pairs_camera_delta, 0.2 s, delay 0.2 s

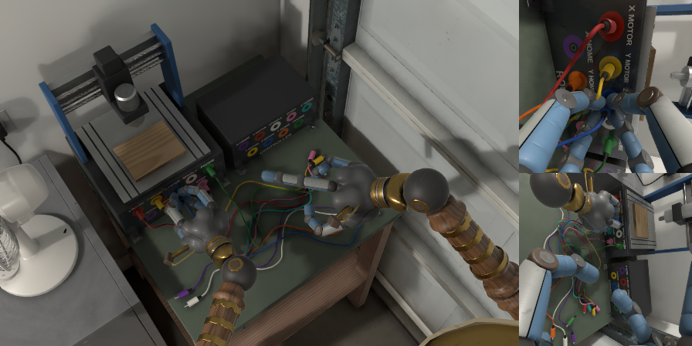R 105 50 1338, -70 7 71, 17 -95 26, 32, tips 0 -26 163, 146 0 158, 0 26 163, -146 0 157. L -198 64 1570, -54 -57 62, -70 -11 -71, 9, tips 0 15 176, 13 0 175, -1 -13 175, -15 1 176. Base. Camera 2301, -3 -50 -87

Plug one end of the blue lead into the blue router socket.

R: position x=+0 y=+0 z=+0 thumb thumb_x=+0 thumb_y=+0 thumb_z=-1 index index_x=+0 index_y=+0 index_z=+0 middle middle_x=+0 middle_y=-1 middle_z=+0 ring ring_x=+0 ring_y=+0 ring_z=+0 | L: position x=-6 y=-5 z=+4 rotation rx=-0.1 ry=+0.1 rz=+0.0 grip=-9 thumb thumb_x=+0 thumb_y=-16 thumb_z=-10 index index_x=-24 index_y=+0 index_z=-16 middle middle_x=+1 middle_y=+23 middle_z=-15 ring ring_x=+24 ring_y=-1 ring_z=-17 | base forward=+0 left=+0 turn_left=+0.0
